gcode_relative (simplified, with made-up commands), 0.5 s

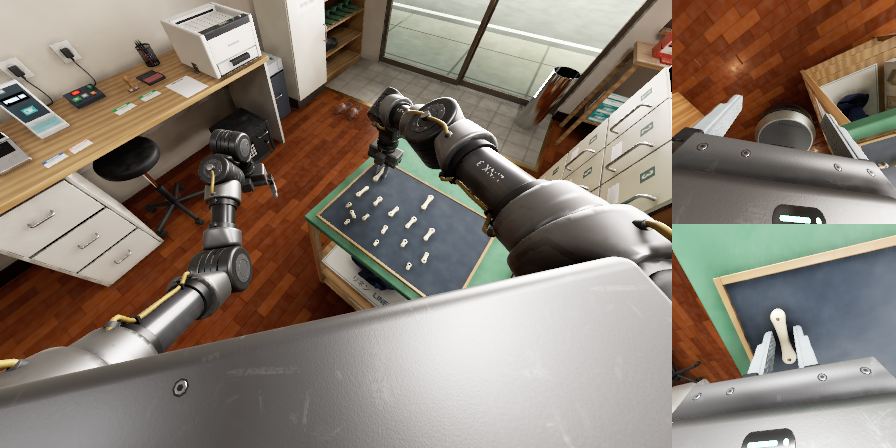R 677 -301 22, 0 0 -100, -77 -64 0, 27. L 614 154 70, 0 0 -100, 0 -100 0, 110. Base. Camera 116 -14 662, 50 -10 -86, -20 -98 0

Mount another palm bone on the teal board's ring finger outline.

T1 G91 G1 X0.2 Y0.1 Z1.1 A0.0 B0.0 C0.0 S0.0
